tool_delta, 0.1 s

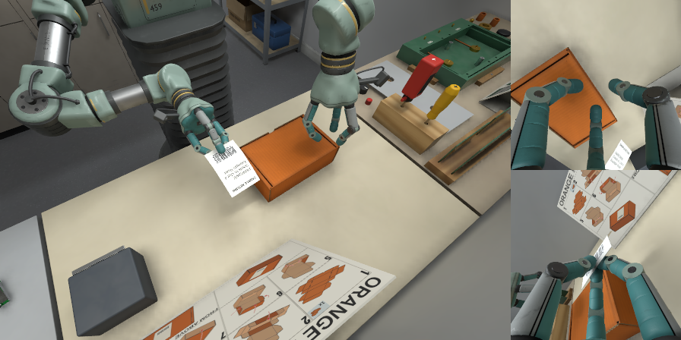R -77 430 335, 58 14 -80, -8 99 11, 0, tips 0 -7 147, 6 4 146, -6 4 146. L 175 412 370, 15 97 -21, 55 -26 -80, 39, tips 0 28 147, 24 -14 146, -24 -14 146. Base. Camera 578, 1 84 55, 100 -1 0

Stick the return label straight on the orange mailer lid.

R428506503500498500500t500511494i487492491m512492492 L501500500500500500501t500500499i500500500m500500500 B500500500
